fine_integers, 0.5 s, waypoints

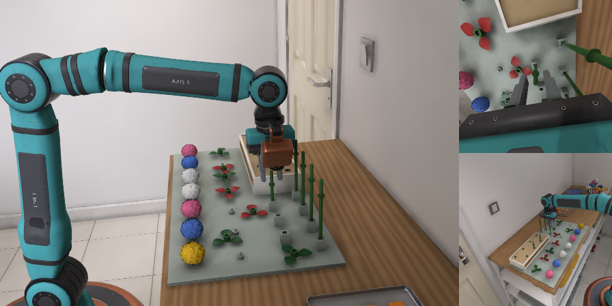R 678 -56 108, 0 0 -100, 100 7 0, 30. Camera 572 -1054 595, 1 92 -39, 100 -3 -7
67770,-5600,10758,21460,22913,-3,2959

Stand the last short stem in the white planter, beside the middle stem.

67765,-5561,10752,21449,22931,4,398
